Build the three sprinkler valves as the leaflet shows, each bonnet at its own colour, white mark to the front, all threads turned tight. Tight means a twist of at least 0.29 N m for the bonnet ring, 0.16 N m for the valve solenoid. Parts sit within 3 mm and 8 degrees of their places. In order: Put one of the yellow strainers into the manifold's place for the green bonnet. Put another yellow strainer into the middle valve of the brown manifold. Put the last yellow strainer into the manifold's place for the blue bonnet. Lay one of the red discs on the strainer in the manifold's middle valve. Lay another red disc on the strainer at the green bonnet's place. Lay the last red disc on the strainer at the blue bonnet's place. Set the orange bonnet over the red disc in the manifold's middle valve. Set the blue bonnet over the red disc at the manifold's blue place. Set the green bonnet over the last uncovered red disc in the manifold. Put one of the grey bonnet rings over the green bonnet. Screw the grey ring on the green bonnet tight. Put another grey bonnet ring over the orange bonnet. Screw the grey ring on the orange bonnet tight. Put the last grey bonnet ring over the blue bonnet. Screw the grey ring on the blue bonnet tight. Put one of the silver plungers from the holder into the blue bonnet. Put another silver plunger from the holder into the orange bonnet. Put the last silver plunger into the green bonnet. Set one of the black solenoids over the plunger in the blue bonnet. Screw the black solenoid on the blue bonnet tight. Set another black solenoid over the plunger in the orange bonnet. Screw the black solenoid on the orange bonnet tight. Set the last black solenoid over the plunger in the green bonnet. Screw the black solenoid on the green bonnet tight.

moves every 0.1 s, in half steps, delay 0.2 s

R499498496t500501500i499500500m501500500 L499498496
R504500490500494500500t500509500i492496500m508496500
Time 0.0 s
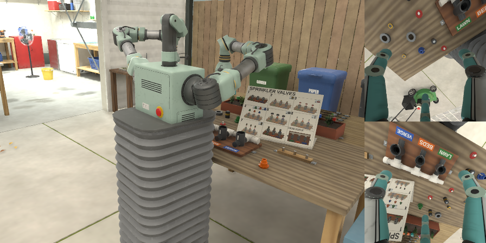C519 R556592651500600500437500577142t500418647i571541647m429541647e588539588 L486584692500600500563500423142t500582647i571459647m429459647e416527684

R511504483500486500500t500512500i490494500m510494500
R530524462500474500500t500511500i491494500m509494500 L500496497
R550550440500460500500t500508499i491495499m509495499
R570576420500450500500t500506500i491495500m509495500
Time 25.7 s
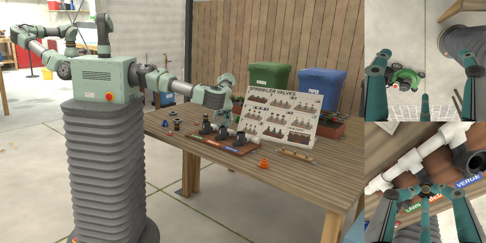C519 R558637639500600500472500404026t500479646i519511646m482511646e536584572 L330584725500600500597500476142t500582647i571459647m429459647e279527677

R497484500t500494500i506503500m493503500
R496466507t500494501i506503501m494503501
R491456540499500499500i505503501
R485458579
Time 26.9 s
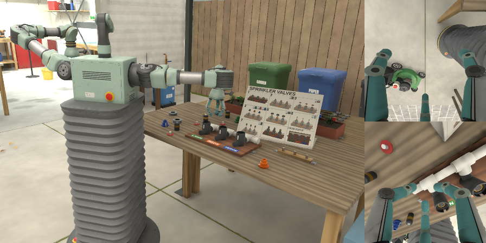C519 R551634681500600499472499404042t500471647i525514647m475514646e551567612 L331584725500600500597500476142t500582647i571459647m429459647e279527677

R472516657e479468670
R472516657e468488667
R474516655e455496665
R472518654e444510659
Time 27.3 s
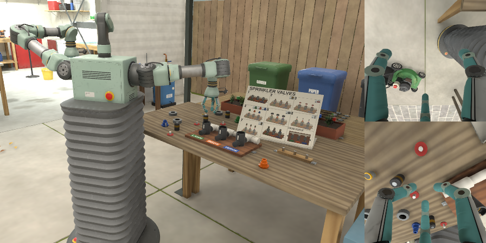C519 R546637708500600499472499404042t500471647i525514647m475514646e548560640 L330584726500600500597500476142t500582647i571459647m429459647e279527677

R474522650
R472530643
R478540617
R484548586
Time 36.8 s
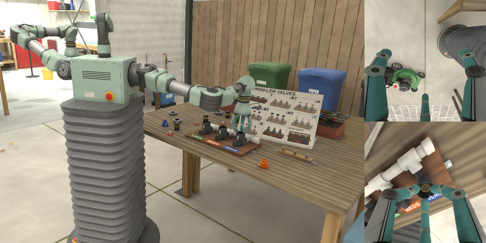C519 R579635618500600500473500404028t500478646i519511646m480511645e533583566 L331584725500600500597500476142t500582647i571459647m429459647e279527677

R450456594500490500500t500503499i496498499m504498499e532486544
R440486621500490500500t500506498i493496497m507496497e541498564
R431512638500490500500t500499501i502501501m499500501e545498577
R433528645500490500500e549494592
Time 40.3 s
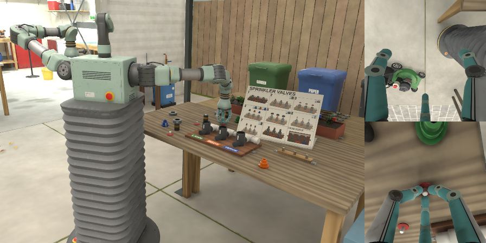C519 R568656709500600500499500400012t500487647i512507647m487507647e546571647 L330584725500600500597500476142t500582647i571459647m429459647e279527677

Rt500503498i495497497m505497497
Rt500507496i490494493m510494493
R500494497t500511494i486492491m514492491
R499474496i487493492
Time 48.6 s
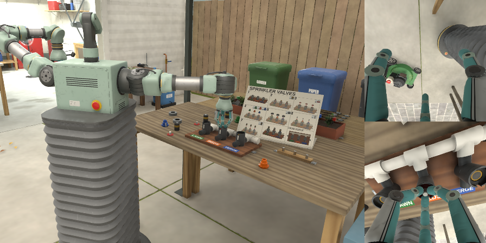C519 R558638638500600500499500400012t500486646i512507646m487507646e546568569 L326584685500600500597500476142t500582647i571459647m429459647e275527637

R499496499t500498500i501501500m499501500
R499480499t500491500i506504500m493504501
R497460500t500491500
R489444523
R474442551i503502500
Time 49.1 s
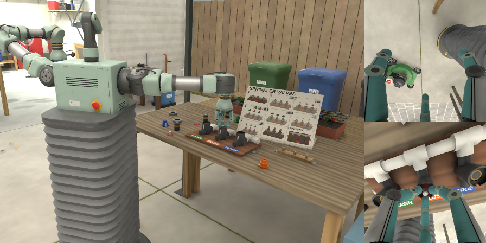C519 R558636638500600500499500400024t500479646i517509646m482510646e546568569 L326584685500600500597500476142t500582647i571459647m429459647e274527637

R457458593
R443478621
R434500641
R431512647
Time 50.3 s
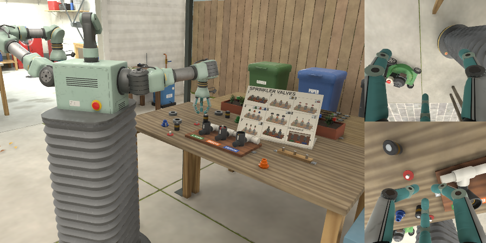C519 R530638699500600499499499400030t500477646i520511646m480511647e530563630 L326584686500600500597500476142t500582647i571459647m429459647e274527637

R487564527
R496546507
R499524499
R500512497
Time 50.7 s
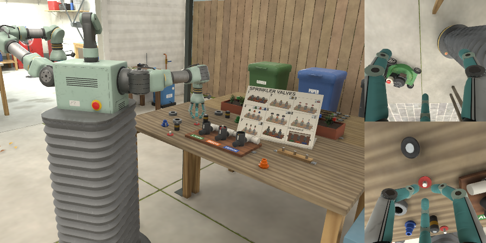C519 R526650707500600499499499400030t500477646i520511646m480511647e523571639 L325584686500600500597500476142t500582647i571459647m429459647e274527637

hold
hold
hold
hold
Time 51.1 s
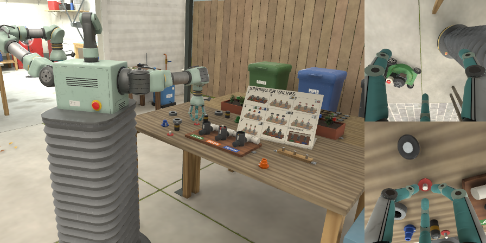C519 R526652707500600500499500400030t500477646i520511646m480511647e523572639 L326584685500600500597500476142t500582647i571459647m429459647e274527637

hold
hold
hold
R501496496
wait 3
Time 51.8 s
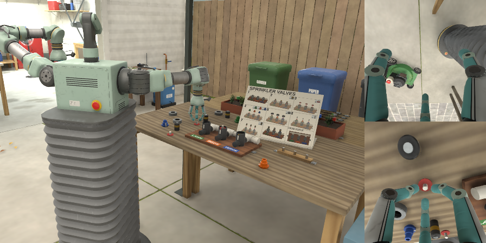C519 R526651707500600500499500400030t500477646i520511646m480511647e523572639 L326584685500600500597500476142t500582647i571459647m429459647e274527637

R500510497
R500520497t500503501i497499501m504498500
R500528497t500504501i496498501
R501524499t500504500i496498500m505498500
R501516499t500506500i495497500m505497500
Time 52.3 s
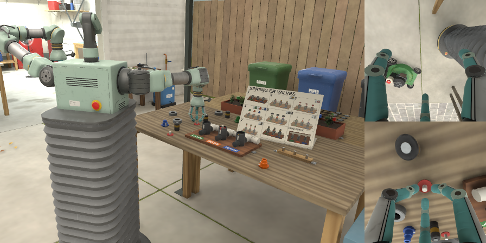C519 R526654707500600500499500400026t500479647i518511647m482510647e523574639 L326584685500600500597500476142t500582647i571459647m429459647e274527637

Rt500506500i495497500m505497500
Ri495497500m505497500
Rt500505500i495497500m505497500
Rt500506500i495497500m505497500
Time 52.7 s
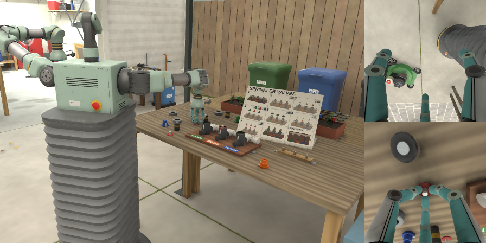C519 R526656707500600500499500400014t500485647i513508647m487507647e522575640 L326584685500600500597500476142t500582647i571459647m429459647e274527637

Ri495497500m505497500
Rt500503498i495497497m505497497
Rt500507495i490494493m510494493
Rt500511493i486491490m514491490
R500494497i486492491m514492491
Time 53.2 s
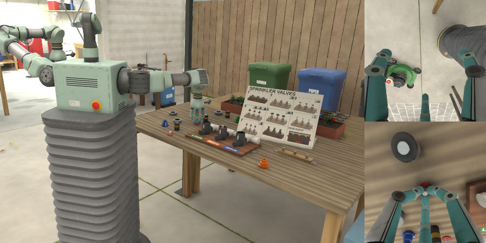C519 R526656707500600500499500400008t500487648i510506648m490506648e522575640 L325584685500600500597500476142t500582647i571459647m429459647e274527637

R499476496
R500452489
R506420466
R512400441
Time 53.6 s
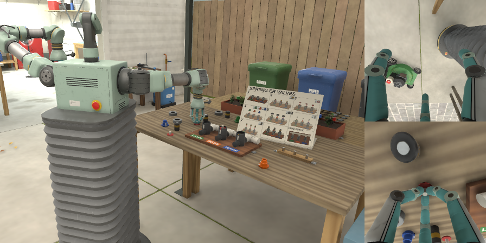C519 R526655707500600500499500400007t500488646i510506647m490505647e523574639 L326584686500600500597500476142t500582647i571459647m429459647e274527637

R520396404
R523404379
R529420359
R531432352
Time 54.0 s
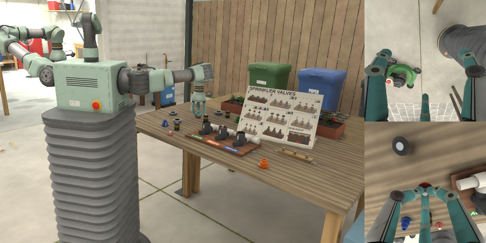C519 R528640697501600500499500400007t500488646i510506647m490505647e533563625 L325584686500600499597500476142t500582647i571459647m429459647e274527637

R532446350
R528458357
R523482379
R516504405
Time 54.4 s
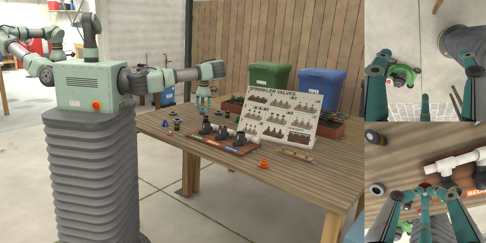C519 R534629673500600501499501400007t500488646i510506647m490506647e543559600 L326584685500600500597500476142t500582647i571459647m429459647e274527637

R510520442
R504524470
R501518490
hold
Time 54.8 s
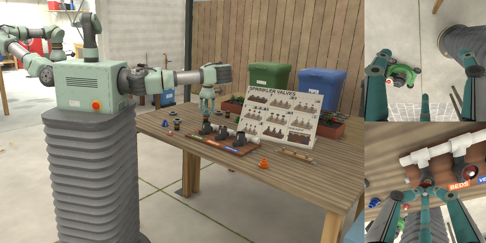C519 R537629658500600501499501400007t500488646i510506647m490506647e545562588 L326584685500600500597500476142t500582647i571459647m429459647e275527637

R499502499
hold
hold
hold
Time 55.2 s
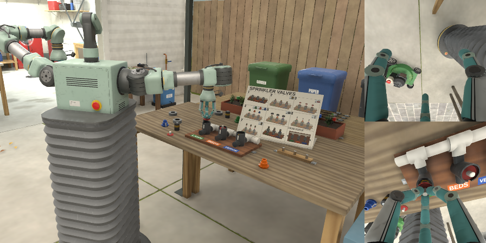C519 R537631658500600500499500400007t500488646i510506647m490506647e545562588 L326584686500600500597500476142t500582647i571459647m429459647e274527637

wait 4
R497498500
hold
hold
hold
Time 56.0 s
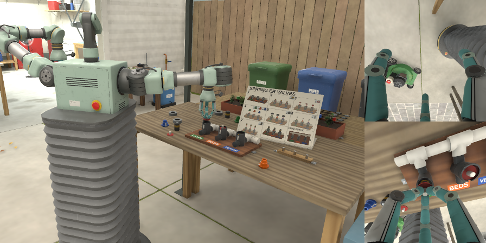C519 R537631658500600500499500400007t500488646i510506647m490506647e545562588 L326584685500600500597500476142t500582647i571459647m429459647e274527637

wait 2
R500500497
R500504497
R500510497
R500512497
R499512499
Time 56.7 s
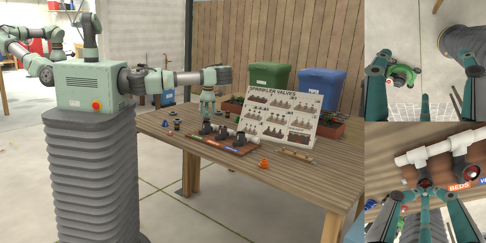C519 R537632658500600500499500400007t500488646i510506647m490506647e545562588 L326584685500600500597500476142t500582647i571459647m429459647e274527637

R499512499
R499512499
R499512499
R499512499
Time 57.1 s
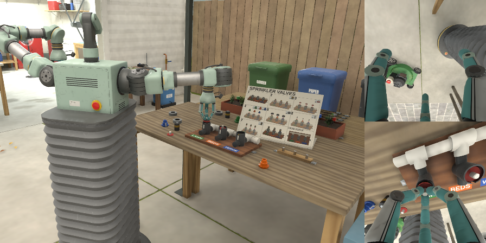C519 R537635658500600500499500400007t500488646i510506647m490506647e545563589 L326584685500600500597500476142t500582647i571459647m429459647e274527637

R499512499
R500512497
R500512497
R500512497
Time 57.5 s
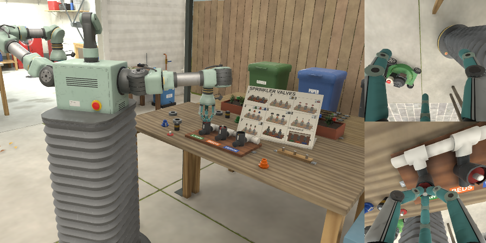C519 R537637658500600500499500400007t500488646i510506647m490506647e545564589 L326584685500600500597500476142t500582647i571459647m429459647e274527637

R499508499
R499496499
hold
hold
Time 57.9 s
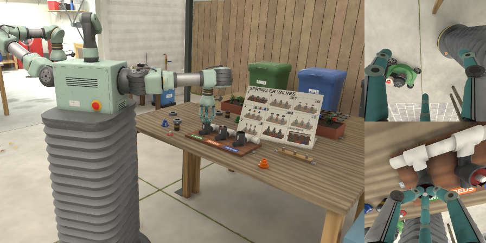C519 R537638658500600500499500400007t500488646i510506646m491506646e545564589 L325584685500600500597500476142t500582647i571459647m429459647e274527637

R500498497
hold
hold
Rt500507497i490494495m509494495
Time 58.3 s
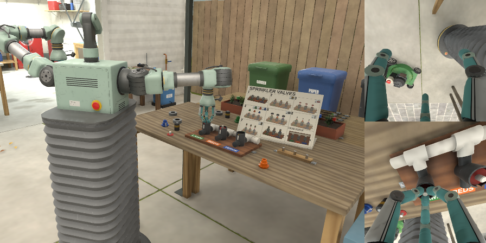C519 R537638658500600500499500400007t500488646i510506646m490506646e545564589 L326584686500600500597500476142t500582647i571459647m429459647e275527637

Rt500502499i497498499m503498499
Rt500499500i501500500m499500500
Rt500498500i502501500m498501500
Rt500497499i503502499m497502499
Rt500497500
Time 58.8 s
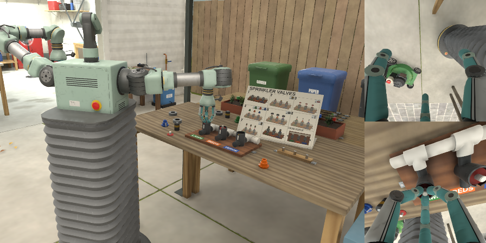C519 R537638658500600500499500400010t500486647i511506647m489506647e545564589 L326584685500600500597500476142t500582647i571459647m429459647e274527637

hold
Rt500499500
R499492499t500494501i506503501m494504501
R499474499t500491501i507504501m491505501
R490456499t500490501i507504501m490506501
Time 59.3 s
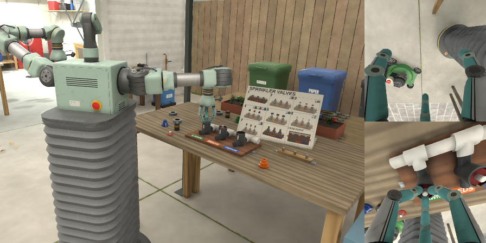C519 R537638658500600500499500400014t500484646i513508646m487507646e545564589 L326584685500600500597500476142t500582647i571459647m429459647e274527637

R463448500t500492500i504502500m495503500
R429458502t500499500m499500500
R388484504t500502500
R360512506m502499500
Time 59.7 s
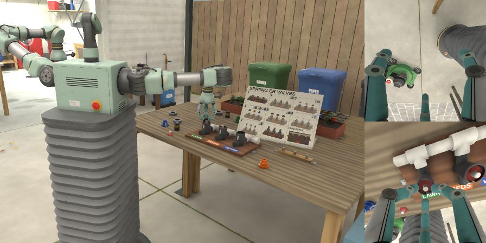C519 R534632658500600500499500400033t500474647i520511647m478513647e545562589 L326584685500600500597500476142t500582647i571459647m429459647e274527637

R344534505
R340546506e482508590
R346556503
R359562505
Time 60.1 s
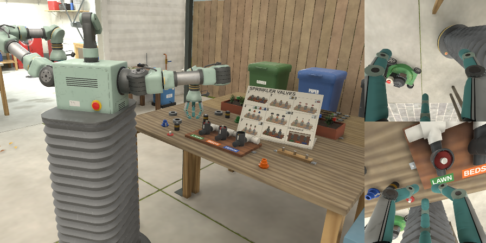C519 R512634659501600500499500400030t500477647i520511647m480512646e543563599 L326584685500600500597500476142t500582647i571459647m429459647e275527637

R388566501
R421562502
R456550498
R480536497
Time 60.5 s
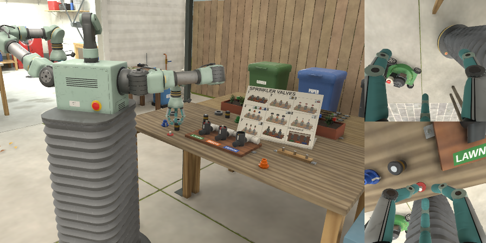C519 R489645660501600500499500400030t500477647i520511647m480512646e539568615 L325584686500600500597500476142t500582647i571459647m429459647e275527637

R494520497
R500510497
R501502499
hold
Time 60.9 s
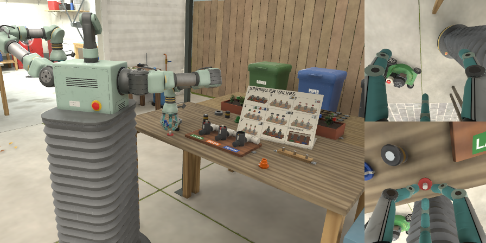C519 R485651659500600500499500400030t500477647i520511647m480512646e537571617 L326584685500600500597500476142t500582647i571459647m429459647e275527637

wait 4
R503498497
hold
hold
hold
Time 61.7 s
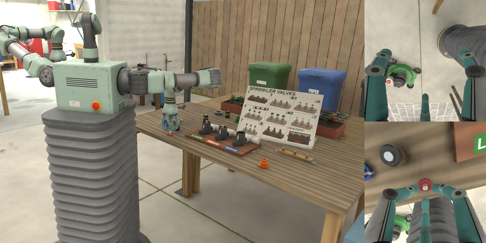C519 R485651659500600500499500400030t500477647i520511647m480512646e538571617 L326584685500600500597500476142t500582647i571459647m429459647e275527637

R500510497
R501520499t500505500i496498500m503498500
R501528499t500503499i497498499m503498499
R500524500t500507498i492496497m508495497
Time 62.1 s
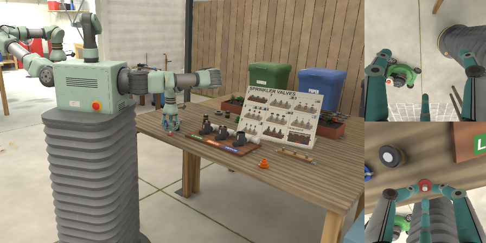C519 R486653659500600500499500400029t500478647i520511647m481511647e538572617 L325584685500600500597500476142t500582647i571459647m429459647e275527637

R499516499t500505500i496498500m504498500
R500506497
Rt500503501i499499502m501499502
Rt500504501i497498501m503498501
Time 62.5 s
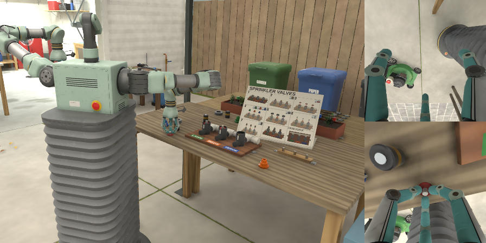C519 R486656660500600500499500400016t500484646i515508646m486508646e537574618 L326584685500600500597500476142t500582647i571459647m429459647e275527637

Rt500505500i496498500m504498500
Rt500505500i495497500m505497500
Rt500502500i495497500m501499500
Rt500503499i497499499m503498499
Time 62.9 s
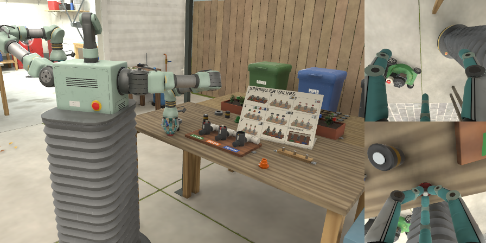C519 R486656659500600500499500400010t500488647i512507647m488507647e537574618 L326584685500600500597500476142t500582647i571459647m429459647e275527637

Rt500507496i493496495m508495495
Rt500509495i490494493m511493493
hold
R500494497i491495495
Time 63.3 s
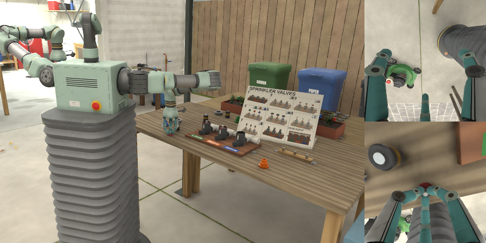C519 R486656660500600500499500400008t500489647i510506646m489507647e537574618 L326584685500600500597500476142t500582647i571459647m429459647e275527637

R503474497
R509450494
R534422483
R565408469
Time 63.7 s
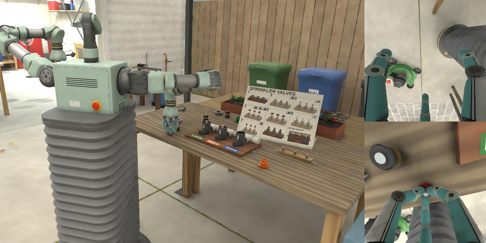C519 R486653659500600500499500400007t500489647i510506646m489507647e538572617 L326584686500600500597500476142t500582647i571459647m429459647e275527637

R602412450e536450383
R629428437
R646448429t500509496i489494494m511493494
R652460426t500508496i490495494m510493494
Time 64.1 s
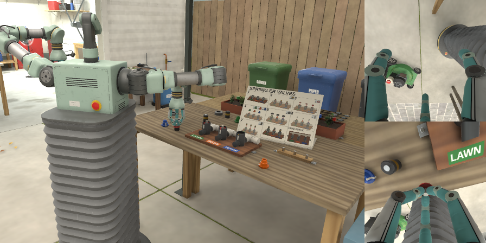C519 R500639653500600500499501400007t500490647i510506646m489507647e544564599 L325584685500600500597500476142t500582647i571459647m429459647e274527637

R655466426t500509495i489494493m512493493
R655466426t500510495i487493493m513492492
R655466426t500511494i487493492
R653466425m514491492
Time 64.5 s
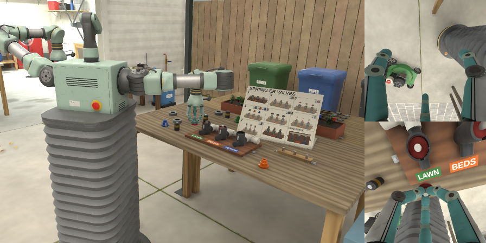C519 R526633641500600500498500400007t500490646i510506646m489507647e546567574 L326584685500600500597500476142t500582647i571459647m429459647e274527637

R655466426
R655468426t500510495
R653472427
R646480429
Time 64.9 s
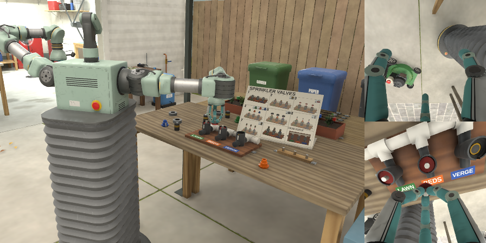C519 R553628630499600500498500400007t500490646i510506646m489507647e544570559 L326584685500600500597500476142t500582647i571459647m429459647e275527637

R623498440
R596516453
R558528474
R528528486t500509496i489494494m512492493
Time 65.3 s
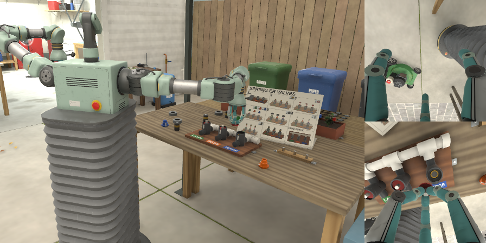C519 R575627619499600500498500400007t500490646i510506646m489507647e543571556 L326584685500600500597500476142t500582647i571459647m429459647e275527637

R507518496t500507496i491496495m510493494
R500508497
Rm510494494
R497498500
